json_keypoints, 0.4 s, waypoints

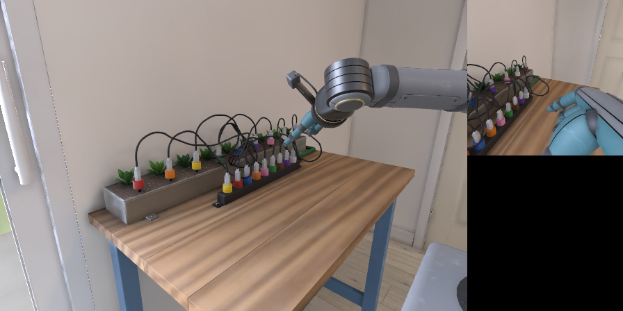R 449 -177 207, 69 -4 -72, 0 -100 6, 60, tips 12 -10 103, 13 89 104, 5 36 62. Base. Camera 144 366 354, 65 -70 -30, -73 -68 -1
{"arm": {"points": [366.6, -172.2, 293.8, 449.2, -137.4, 204.6, 449.1, -217.1, 209.2], "thumb": [12.3, -9.9, 103.1], "index": [12.6, 88.8, 103.9], "middle": [5.3, 36.4, 62.4]}, "base": [0.0, 0.0, 0.000]}

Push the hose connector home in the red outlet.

{"arm": {"points": [362.4, -172.2, 293.6, 444.5, -137.0, 204.0, 444.4, -217.0, 208.3], "thumb": [12.2, -10.5, 103.9], "index": [12.6, 88.7, 104.1], "middle": [5.2, 36.2, 61.7]}}
